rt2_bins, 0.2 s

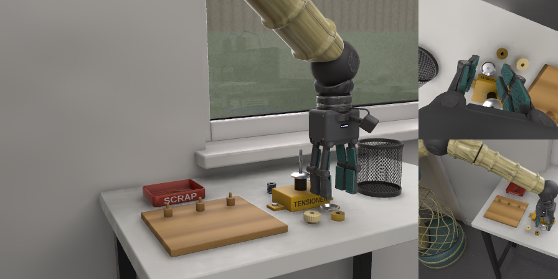R 797 -767 985, 0 -1 -100, -73 69 -1, 48. Base. Camera -8 -852 1222, 91 38 -18, 38 -92 -4

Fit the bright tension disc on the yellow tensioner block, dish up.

0 128 129 127 128 128 128 145 128 128 128
